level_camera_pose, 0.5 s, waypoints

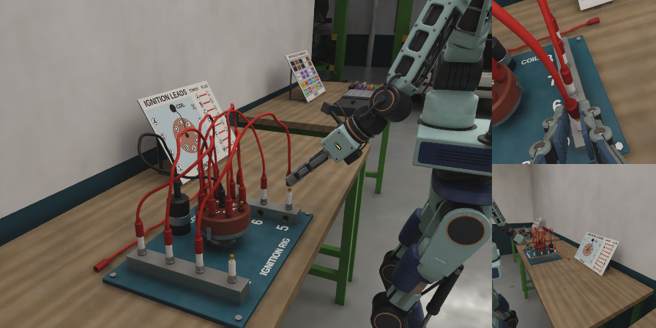R 123 368 878, -63 71 32, 46 0 89, 15. Base. Camera 1328, 0 36 93, 100 0 0
R531592469437571532546500589015 B500500500

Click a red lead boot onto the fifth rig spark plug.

R531598469437571532546500589000
